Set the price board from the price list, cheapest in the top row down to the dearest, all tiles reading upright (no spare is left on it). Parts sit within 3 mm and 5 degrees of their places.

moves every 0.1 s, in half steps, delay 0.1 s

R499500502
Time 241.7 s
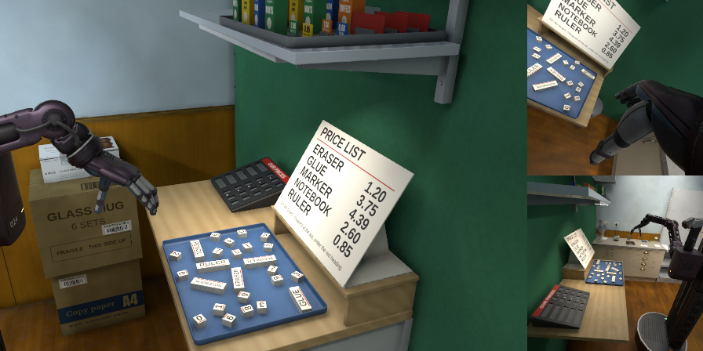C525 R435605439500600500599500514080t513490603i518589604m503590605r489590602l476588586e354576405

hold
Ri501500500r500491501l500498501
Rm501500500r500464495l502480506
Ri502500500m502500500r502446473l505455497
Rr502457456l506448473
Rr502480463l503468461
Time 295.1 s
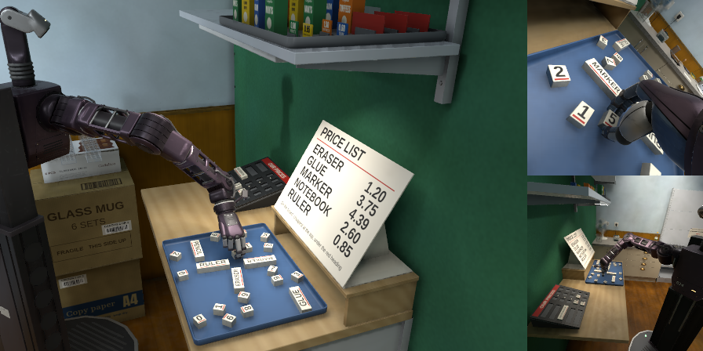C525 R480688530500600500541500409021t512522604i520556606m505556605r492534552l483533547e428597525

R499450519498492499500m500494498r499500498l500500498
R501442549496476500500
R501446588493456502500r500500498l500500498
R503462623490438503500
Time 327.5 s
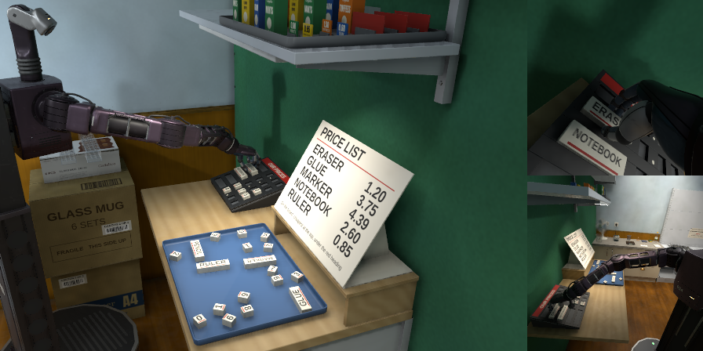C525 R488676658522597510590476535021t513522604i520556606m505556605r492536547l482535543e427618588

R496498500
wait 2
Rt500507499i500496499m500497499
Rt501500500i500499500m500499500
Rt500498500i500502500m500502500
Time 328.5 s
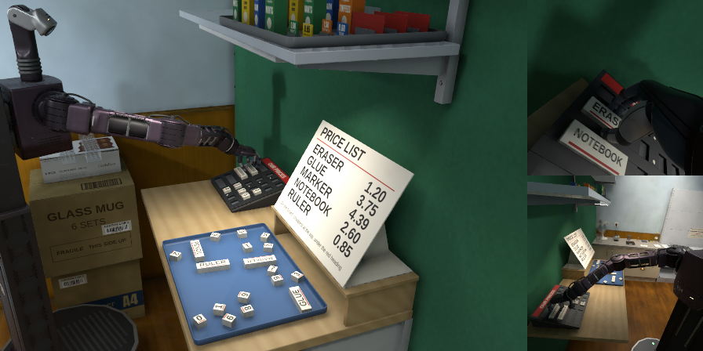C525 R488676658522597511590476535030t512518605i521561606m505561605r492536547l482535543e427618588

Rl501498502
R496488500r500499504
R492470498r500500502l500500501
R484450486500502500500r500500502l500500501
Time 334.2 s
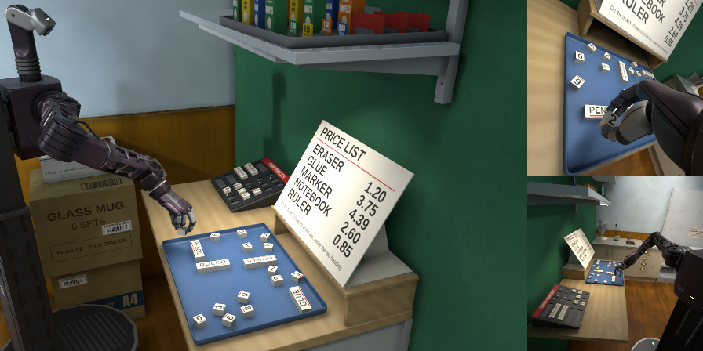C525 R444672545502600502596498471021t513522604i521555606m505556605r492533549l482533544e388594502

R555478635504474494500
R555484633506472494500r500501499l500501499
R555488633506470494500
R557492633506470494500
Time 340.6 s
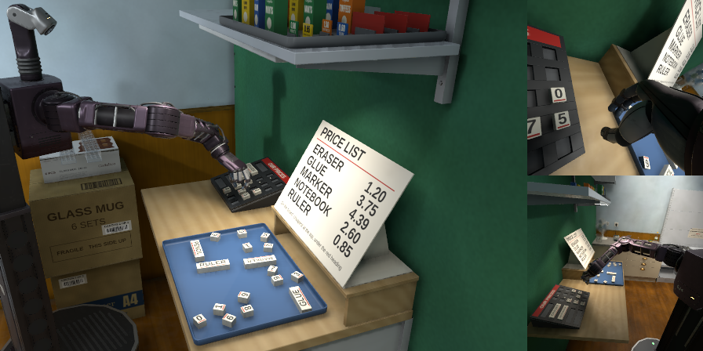C525 R480667590507600495577492437026t513520604i520558605m505558605r492534555l482533550e429596553

R503514368508582508500e494472484
R509532372508576508500
R511550390506556506500
R512558414504532502500
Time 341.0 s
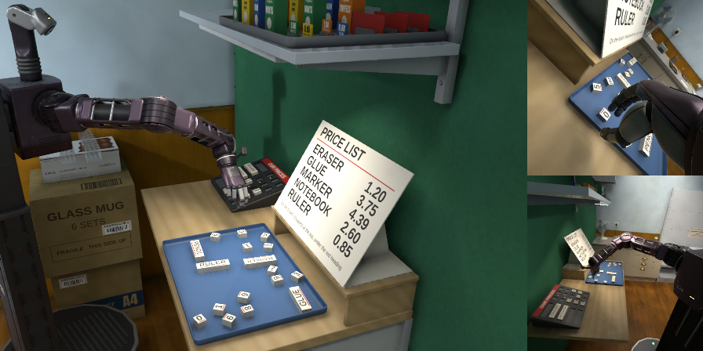C525 R481673566500600500538500407026t513520605i520558605m505559605r492534555l482533550e428595549

R509554444500514500500
R505544470
R502526490
hold
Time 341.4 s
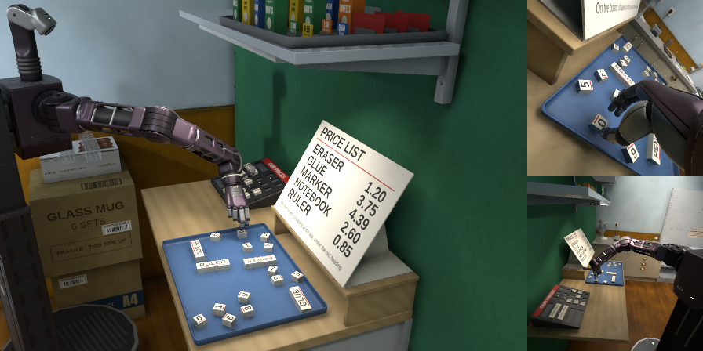C525 R483681558499600500532500405026t513520605i520558605m505559605r492534555l482533550e428599549

R498500500
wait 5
R498498502
hold
hold
hold
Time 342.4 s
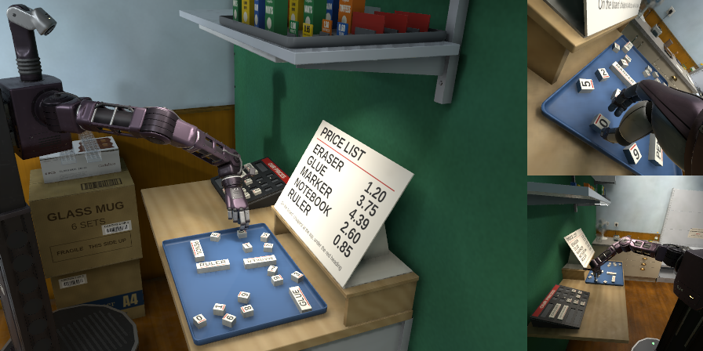C525 R483682558500600500532500405026t513520605i520558605m505559605r492534555l482533550e428600549

R498512500
R500524500500502500500
R500530502
R500524502t500506500i500496500m500496500
R498516500
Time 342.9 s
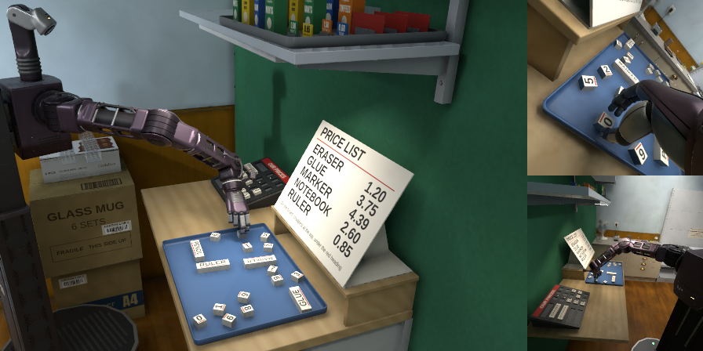C525 R483686558500600500531500405026t513520605i520558605m505559605r492534555l482533550e429603551

R496508500t500506500i500496500m500496500
Rt500501500i500499500m500500501
Rt500505498i500498499m500498499
Rt501510497i499495499m500495498r500500498l500501498
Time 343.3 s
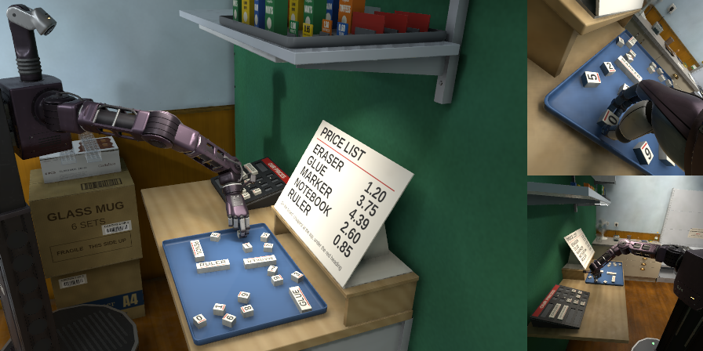C525 R483688558500600500531500405019t513524604i520556605m505556605r492534555l482533550e429604552

Rt501514496i499494498m500493497l501500498
Rr500500497l501500498
R498488500i499494499l501500498
R498470500r500500498
R500448502500486500500r500500498l500500498
R500434506500462502500
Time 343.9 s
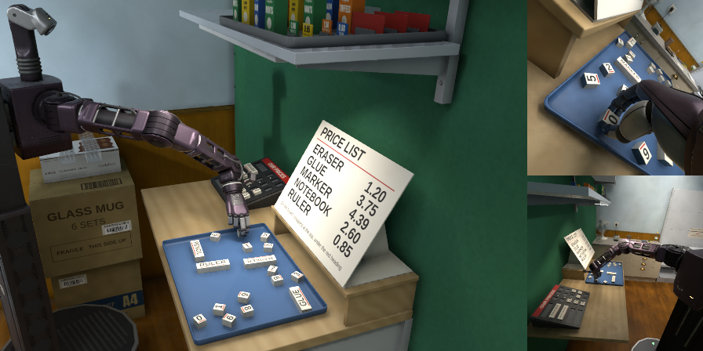C525 R483686558500600500532500405017t513525604i519555605m506555605r492534552l483533547e429603551

R502430514498436506500i500493498r500500498l500500498
R505434526496416506500e476486433
R511442536494412506500r500501498l500501498
R515450538494420504500
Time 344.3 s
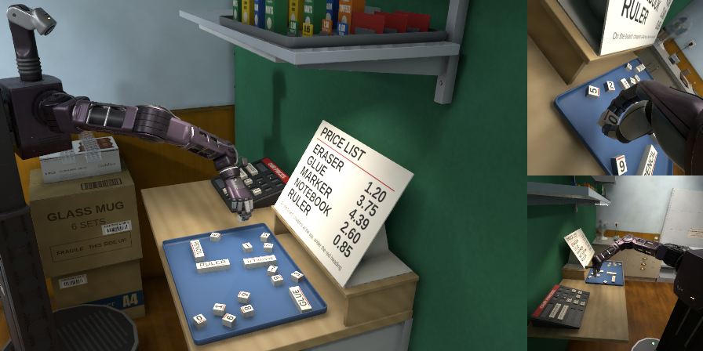C525 R484673561497600498565500424017t513525604i520555605m506555605r492533550l482533545e425597540

R513460536494436504500
R509470530496454502500
R506480520498472500500i499494498r500501499l500501499
R502490510500486500500
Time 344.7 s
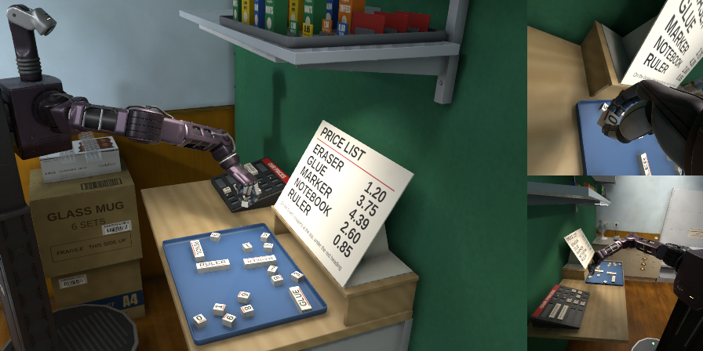C525 R487665568497600492593500463017t513525604i520555605m506555605r492534548l482534543e422596534

hold
hold
Rr499501499
hold
B497495507
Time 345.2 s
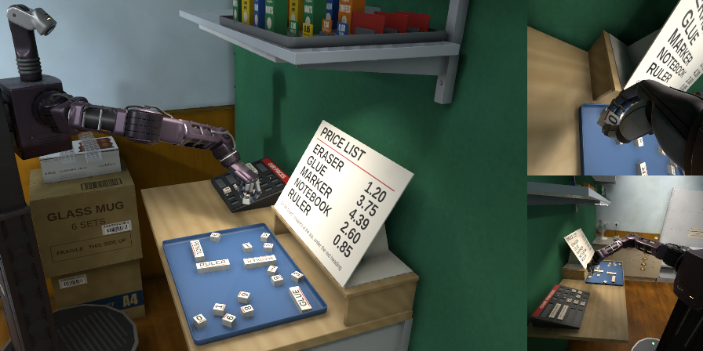C525 R487664569497600492594500466017t513525604i520555605m506555605r491536547l482535542e422596534

B492486519
B486476532
B481466544
B477457555
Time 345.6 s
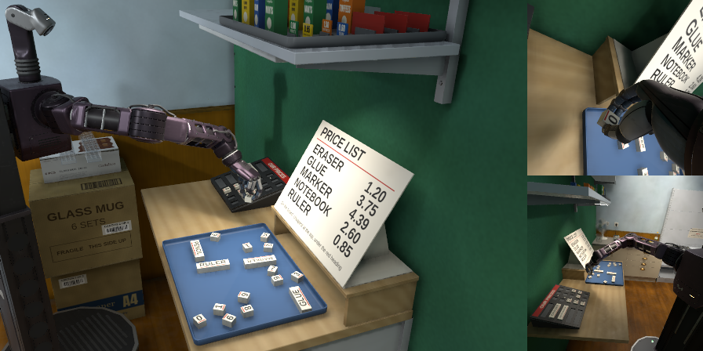C525 R490664573497600492596500472017t513525604i520555605m506555605r491536547l482535542e428596533

B474451564
B472446572
B471442576
B470440578
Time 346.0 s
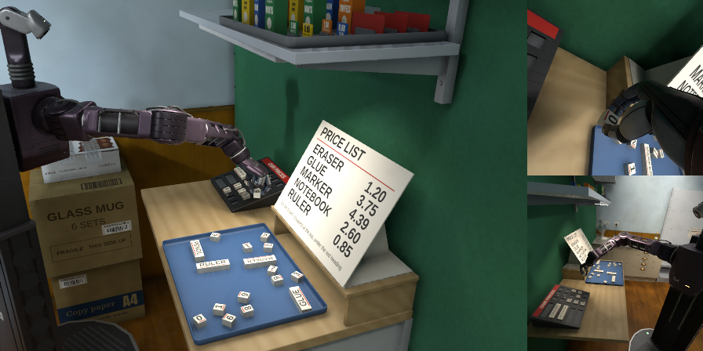C525 R497664583499600492600500492017t513525604i520555605m506555605r491536547l482535542e445596533

B470441577
B471443574
B473448568
B475453562
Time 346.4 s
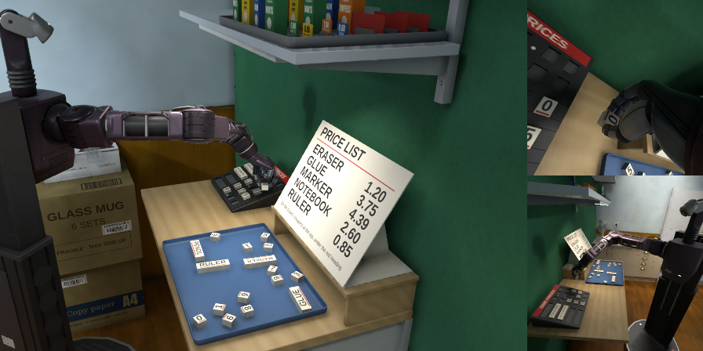C525 R502664597501600492599500514017t513525604i520555605m506555605r491536547l482535542e461596537

B479461553
B484470540
B489480527
B494490514
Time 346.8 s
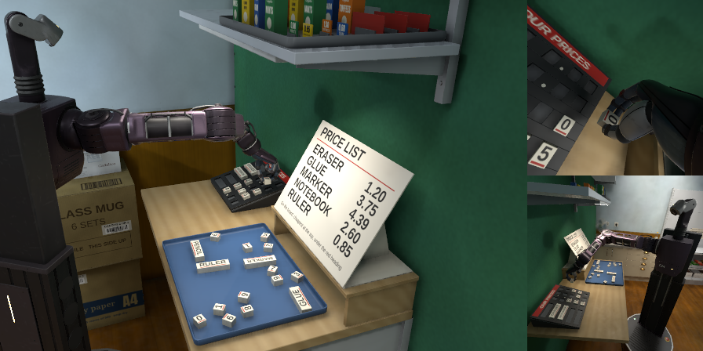C525 R503664607502600492596500527017t513525604i520555605m506555605r491536547l482535542e471596541

hold
hold
hold
hold
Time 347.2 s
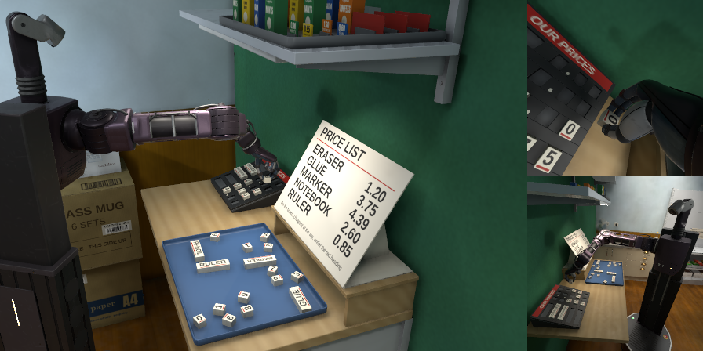C525 R502664609502600492596500529017t513525604i520555605m506555605r491536547l482535542e471596542

R500502500497488500500
R498502506494472501500
R495504509492452501500
R496506512490438500500
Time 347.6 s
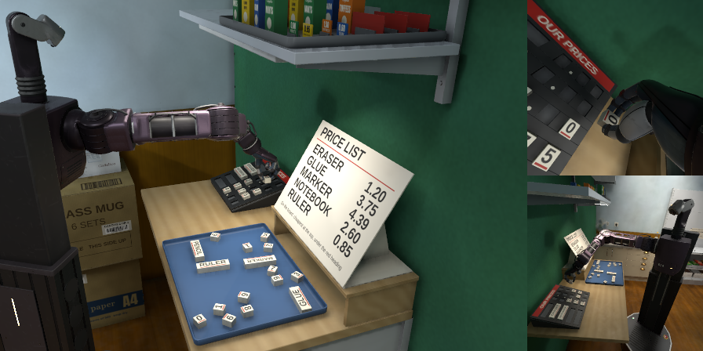C525 R503665609503599489592502540017t513525604i520555605m506555605r491536547l482535542e471596540

R496506512487424497500e504514478
R495506513484412495500e505514481
R494508511483406492500t502512496
R493508512486404489500
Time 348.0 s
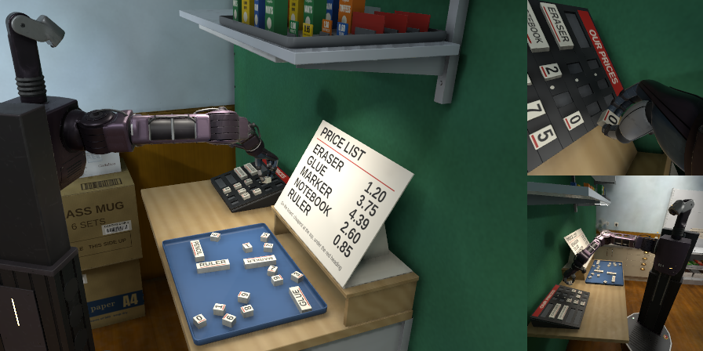C525 R502666611510598484565506576017t513525604i520555605m506555605r491536547l482535542e471598538

R494508511488406486500
R495506509492408484500
R495506509492416484500
R495506509495428483500
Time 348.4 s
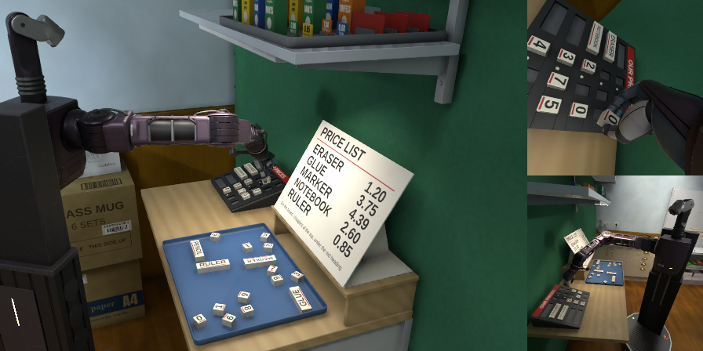C525 R502668614528595488507510599017t514525604i520555605m506555605r491536547l482535542e471599536

R497506510497448488500
R498506509499466492500
R498502506500484497500
hold
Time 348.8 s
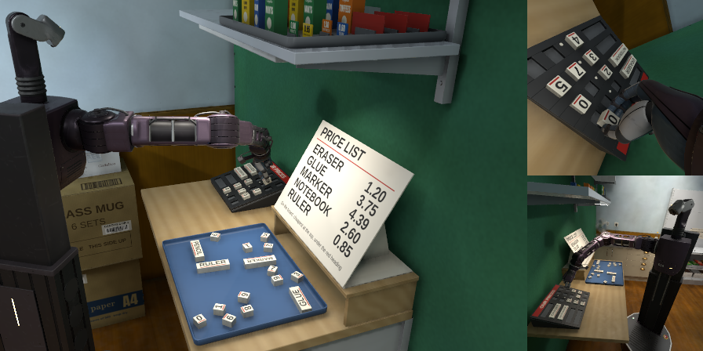C525 R503669616539592499471514595017t514525604i520555605m506555605r491536547l482535542e471600538

R497498500500498500500
hold
hold
hold
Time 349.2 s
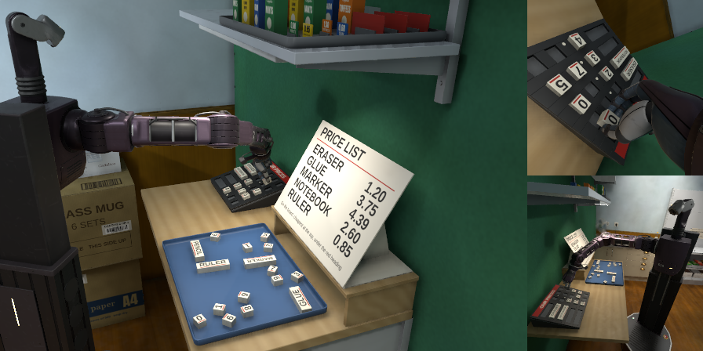C525 R503669616539592500468514594017t514525604i520555605m506555605r491536547l482535542e471600539

R497510500499500502500
R500520503498500503500
R503524502498500503500
R503518502
R500514500
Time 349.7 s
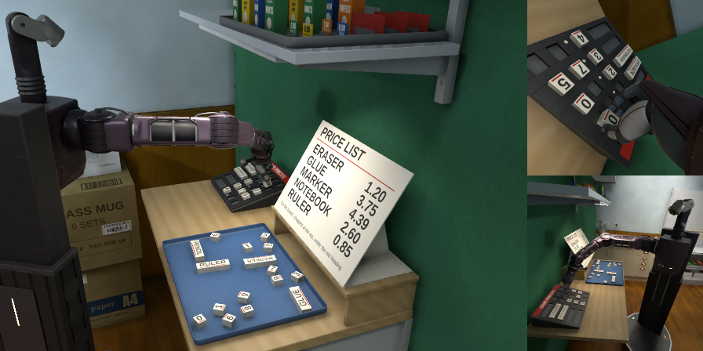C525 R503672617537593499468514594017t514525604i520555605m506555605r491536547l482535542e471602541

R498510499
R494508501500498503500
R493506502504498508500
R498504499508496522500
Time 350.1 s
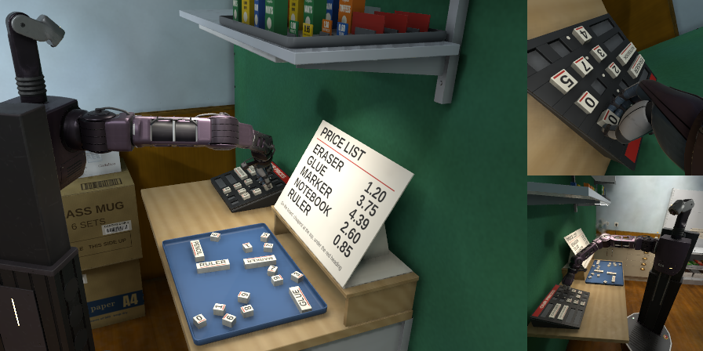C525 R503675617536593499467514593017t514525604i520555605m506555605r491536547l482535542e471603542

R507504495514494531500
R505504497514494524500
R502504497
hold
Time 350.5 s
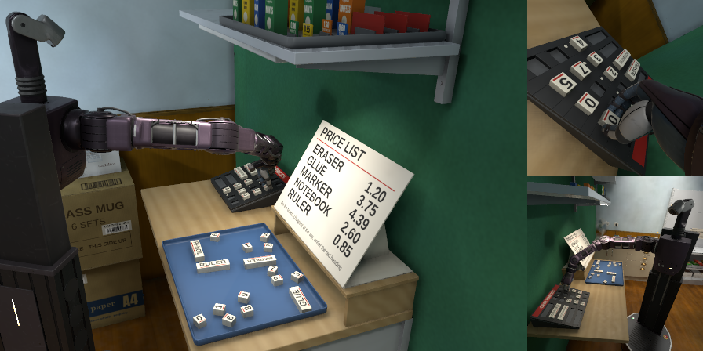C525 R504677617521597508463501593017t513525604i520555605m506555605r491536547l482535542e470607543

hold
R498498499
hold
hold
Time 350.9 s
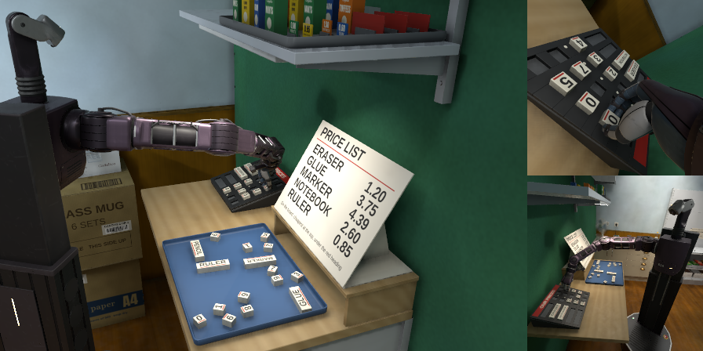C525 R504677617521597508463500593017t514525604i520555605m506555605r491536547l482535542e470607543

Rt500506499i499497499m500497499
Rt499500500i499500500m500499500
Rt500498500i500502500m500502500
Rt500497500i500503500m500503500
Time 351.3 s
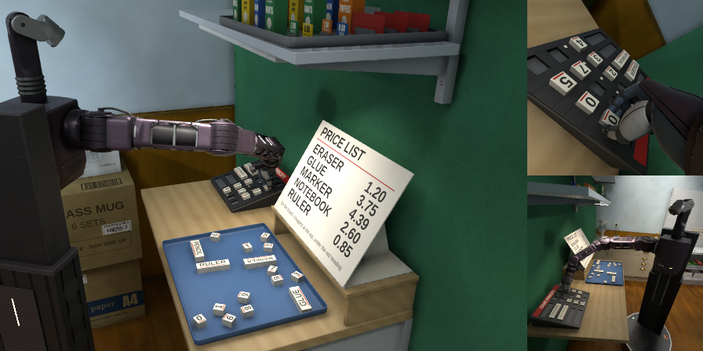C525 R504677617521597508463500593019t513524604i520555605m506555605r491536547l482535542e470607544

hold
Rt500499500
R496488499
R491472498
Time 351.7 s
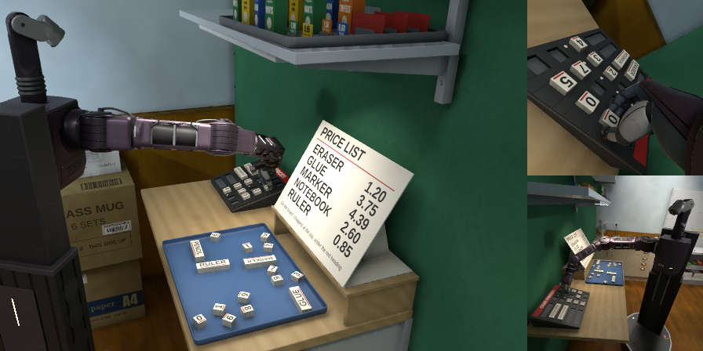C525 R504677617521597508463500593024t513522604i520558605m506558605r491536547l482535542e470607543

R483456479t500499500r500499503l500498502
R475450450l500498505
R471456414499506502500t499496500i500502500m500503500r500499506l500499503
R467468386496518502500r500499504l501500502
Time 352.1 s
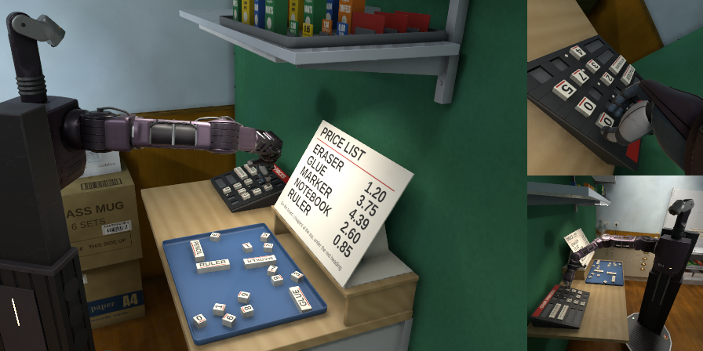C525 R502670613521597508463501593024t513521604i520558605m506558605r491535549l482533544e471603535

R467480367495530503500i500502500r500500503l501500503
R467486360495540506500m499501500r500500502
R476490359495544506500l500500503
R484492358495548506500r500500501
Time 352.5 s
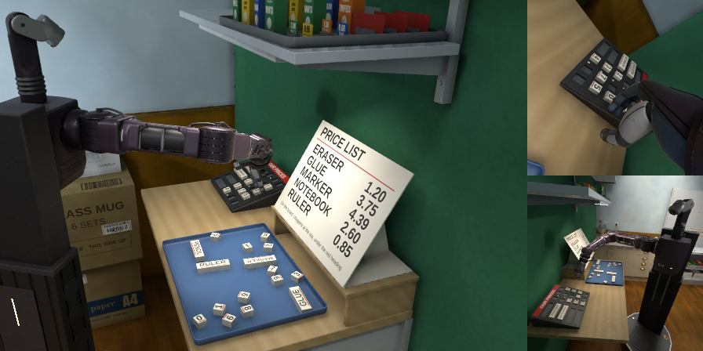C525 R495665585520598501484502599030t513518604i520561605m505561605r491534554l482533549e466598502

R493494360495552506500r500500501e440498382
R501496359497554508500e431502390
R510498361498556509500r500499501e432498409
R518498360498556509500e435482427
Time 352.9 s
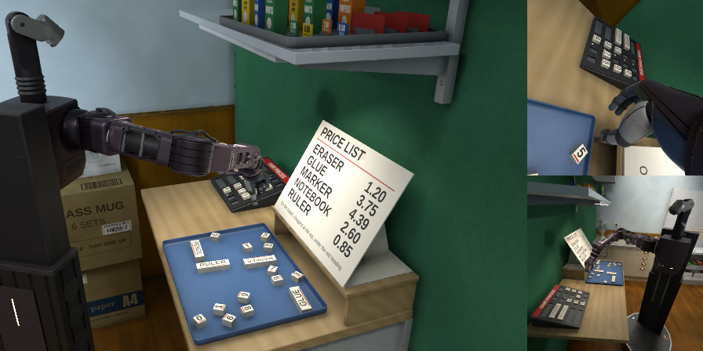C525 R495664557515599493519504598031t512518604i520561605m505561605r491534555l482533550e453596480

R526498363498556509500e435486434
R530500364498556509500e442492447
R536506363499558507500
R542510362501556508500
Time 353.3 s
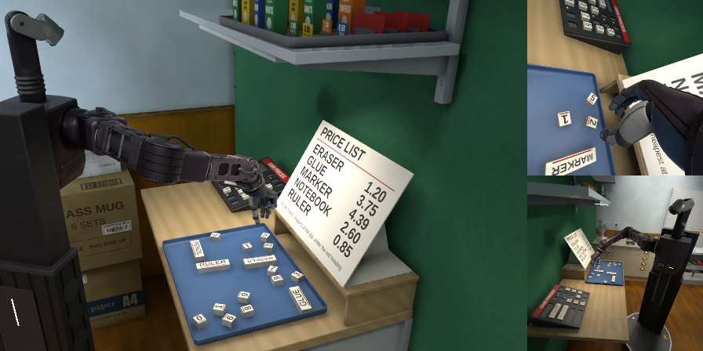C525 R499664532506599489550506586031t512518604i520561605m505561605r491534556l482533550e444595471

R546516366502554507500
R553520371502554507500
R557528375503552505500
R560536377503548505500
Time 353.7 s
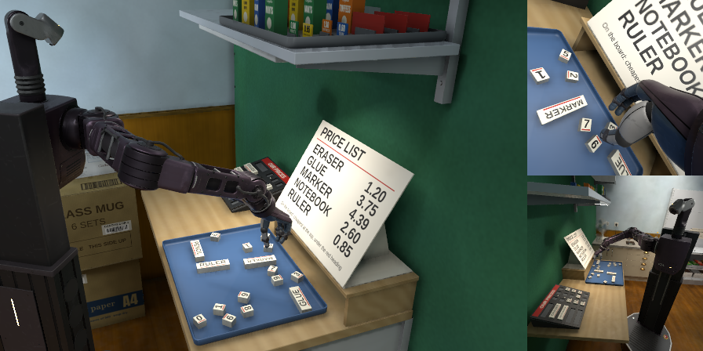C525 R509668502495600491581509558031t512518604i520561605m505561605r491534556l482533550e437597466

R558546390502542504500
R552550411502534504500
R541548441502526501500
R527542468500516500500
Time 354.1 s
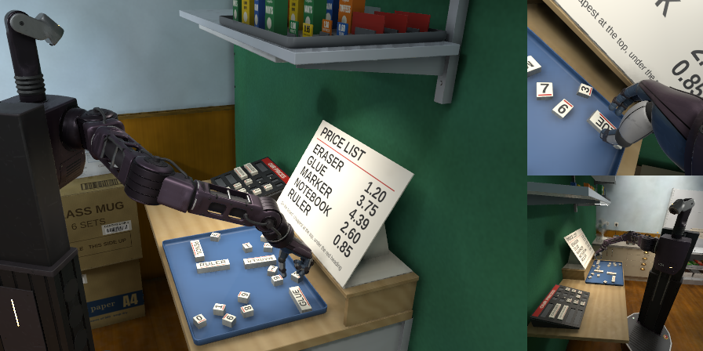C525 R519676483490599496592511536031t512518604i520561605m505561605r491534556l482533550e440606468

R514530488498508499500
hold
R500502503
hold
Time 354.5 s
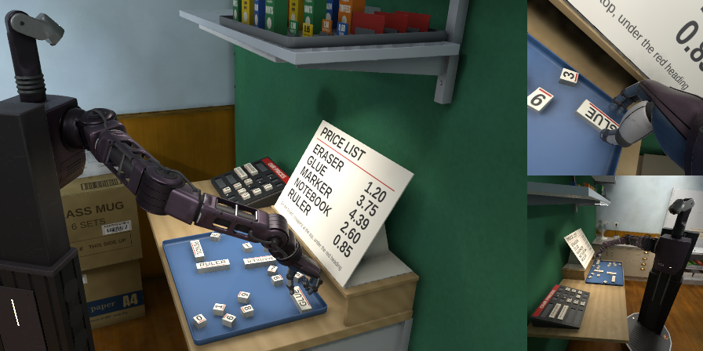C525 R523682478490599498595511529031t512518604i520561605m505561605r491534556l482533550e443612472

hold
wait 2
R498498506
hold
R498500506
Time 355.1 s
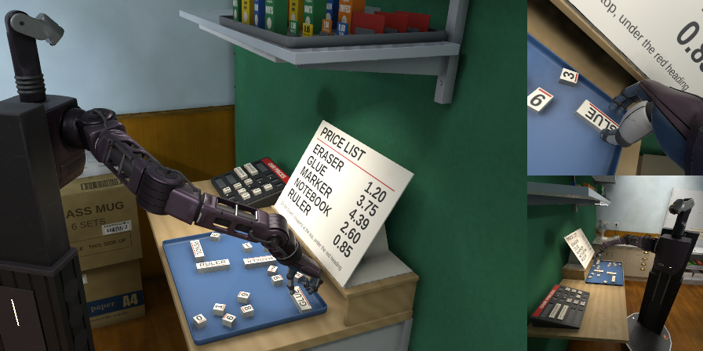C525 R523682479490599497595510529031t512518604i520561605m505561605r491534556l482533550e443612472

hold
hold
hold
R498510503
R496522505
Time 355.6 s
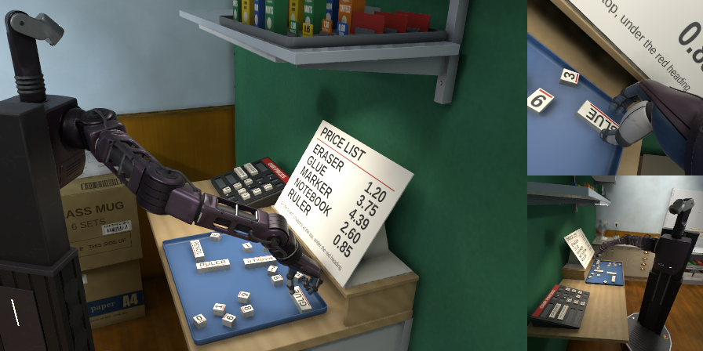C525 R523683479490599497595510529031t512518604i520561605m505561605r491534556l482533550e443612472

R498528503
R499524504t500504500i500496500m500496500
R498516503
R498508503t500504500i500496500m500496500
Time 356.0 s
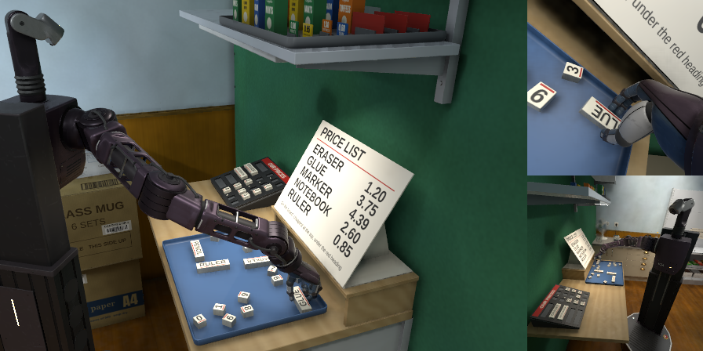C525 R523688479490599497595510529025t512520604i520558605m505558605r491534556l482533550e444616474

Rt500499500i500496500m500496500
Rt500501500i500499500m501500500
Rt501506499i500498499m500498499r500500499
Rt501512498i500497499m500497499r500500497l501500498
Rt501514496i499495498m500495498
